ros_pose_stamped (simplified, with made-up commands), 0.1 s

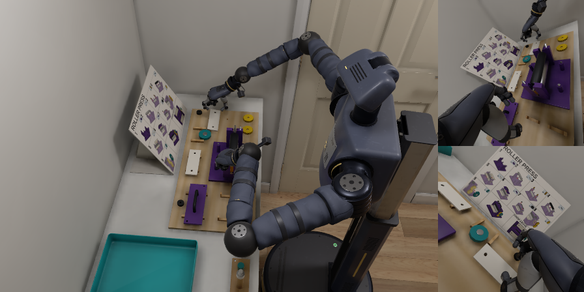R 599 -413 890, 13 4 -99, 94 30 13, 35, tips 15 12 114, 15 80 112, 6 43 74, -10 40 66, -21 39 60. L 448 9 988, 0 0 -100, -80 61 -1, 46, tips 15 -16 124, 24 -77 125, 6 -77 125, -10 -40 66, -21 -40 59. Base. Camera 293 947 2147, 14 -67 -73, -98 -20 0
right_pose: {position: {x: 0.5992, y: -0.4132, z: 0.8899}, orientation: {x: 0.588, y: 0.806, z: 0.054, w: 0.038}}
right_gripper: {position: 0.0351}
right_thumb: {thumb_x: 0.0152, thumb_y: 0.0116, thumb_z: 0.1142}
right_index: {index_x: 0.0153, index_y: 0.0801, index_z: 0.1118}
right_middle: {middle_x: 0.0064, middle_y: 0.0432, middle_z: 0.0737}
right_ring: {ring_x: -0.0095, ring_y: 0.0404, ring_z: 0.0655}
right_little: {little_x: -0.0210, little_y: 0.0394, little_z: 0.0597}
left_pose: {position: {x: 0.4480, y: 0.0087, z: 0.9879}, orientation: {x: -0.444, y: 0.896, z: -0.003, w: 0.001}}
left_gripper: {position: 0.0460}
left_thumb: {thumb_x: 0.0153, thumb_y: -0.0163, thumb_z: 0.1241}
left_index: {index_x: 0.0240, index_y: -0.0771, index_z: 0.1255}
left_middle: {middle_x: 0.0061, middle_y: -0.0775, middle_z: 0.1250}
left_ring: {ring_x: -0.0096, ring_y: -0.0400, ring_z: 0.0661}
left_little: {little_x: -0.0211, little_y: -0.0396, little_z: 0.0594}
base: {forward: 0.0000, left: 0.0000, turn_left: 0.000}

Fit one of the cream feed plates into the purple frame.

right_pose: {position: {x: 0.6017, y: -0.4152, z: 0.8806}, orientation: {x: 0.625, y: 0.777, z: 0.057, w: 0.045}}
right_gripper: {position: 0.0265}
right_thumb: {thumb_x: 0.0157, thumb_y: 0.0162, thumb_z: 0.1118}
right_index: {index_x: 0.0158, index_y: 0.0773, index_z: 0.1112}
right_middle: {middle_x: 0.0064, middle_y: 0.0432, middle_z: 0.0727}
right_ring: {ring_x: -0.0095, ring_y: 0.0404, ring_z: 0.0644}
right_little: {little_x: -0.0210, little_y: 0.0394, little_z: 0.0578}
left_pose: {position: {x: 0.4468, y: 0.0200, z: 0.9870}, orientation: {x: -0.438, y: 0.899, z: -0.003, w: 0.001}}
left_thumb: {thumb_x: 0.0153, thumb_y: -0.0154, thumb_z: 0.1244}
left_index: {index_x: 0.0240, index_y: -0.0770, index_z: 0.1254}
left_middle: {middle_x: 0.0066, middle_y: -0.0779, middle_z: 0.1250}
left_little: {little_x: -0.0217, little_y: -0.0397, little_z: 0.0589}
